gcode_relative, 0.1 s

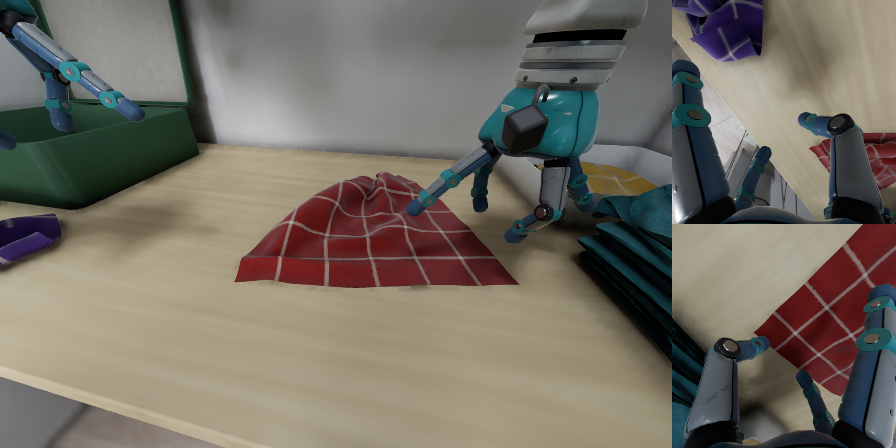R 377 -207 870, 0 0 -100, 100 -4 0, 46, tips 0 -30 123, 96 0 108, 0 30 123, -96 0 109. L 429 257 963, 0 0 -100, 100 0 0, 46, tips 0 29 123, 96 0 108, 0 -30 124, -95 0 110. Base. Head -5 34. Camera 165 -7 1013, 83 -7 -56, -9 -100 0

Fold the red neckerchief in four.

T1 G91 G1 X-0.1 Y-0.6 Z-1.5 A0.0 B0.0 C0.0 S45.9
T2 G91 G1 X-1.8 Y-16.6 Z-4.8 A0.0 B0.0 C0.0 S46.1
